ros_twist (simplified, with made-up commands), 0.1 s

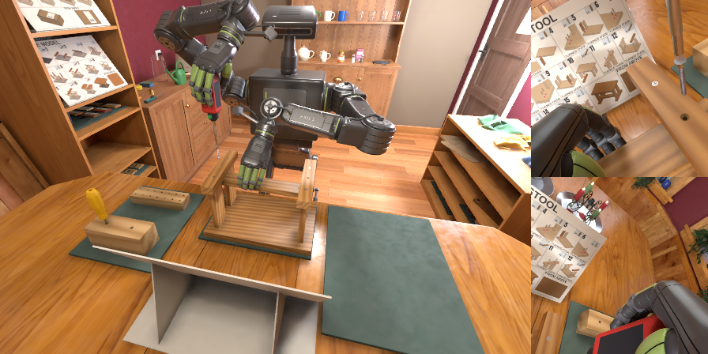R 437 -126 1195, 1 -17 -98, 94 -33 7, 35, tips 3 20 123, 21 68 125, 5 72 126, -12 76 122, -28 68 110. L 434 -53 952, -2 -22 -97, -100 3 2, 44, tips 15 -17 124, 20 -76 125, 4 -76 125, -13 -76 121, -28 -75 110. Base. Camera 1055 164 1397, -81 -20 -56, -24 97 0

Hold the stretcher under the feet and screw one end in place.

right_twist: {linear: {x: 0.000, y: 0.000, z: 0.000}, angular: {x: 0.00, y: 0.00, z: 0.00}}
right_gripper: {position: 0.020}
right_thumb: {thumb_x: 0.000, thumb_y: 0.000, thumb_z: 0.000}
right_index: {index_x: 0.000, index_y: 0.000, index_z: 0.000}
right_middle: {middle_x: 0.000, middle_y: 0.000, middle_z: 0.000}
right_ring: {ring_x: 0.000, ring_y: 0.000, ring_z: 0.000}
right_little: {little_x: 0.000, little_y: 0.000, little_z: 0.000}
left_twist: {linear: {x: -0.004, y: 0.018, z: 0.000}, angular: {x: 0.00, y: 0.00, z: 0.00}}
left_gripper: {position: 0.029}
left_thumb: {thumb_x: 0.000, thumb_y: 0.000, thumb_z: 0.000}
left_index: {index_x: 0.000, index_y: 0.000, index_z: 0.000}
left_middle: {middle_x: 0.000, middle_y: 0.000, middle_z: 0.000}
left_ring: {ring_x: 0.000, ring_y: 0.000, ring_z: 0.000}
left_little: {little_x: 0.000, little_y: 0.000, little_z: 0.000}
cmd_vel: {linear: {x: 0.000, y: 0.000}, angular: {z: 0.00}}
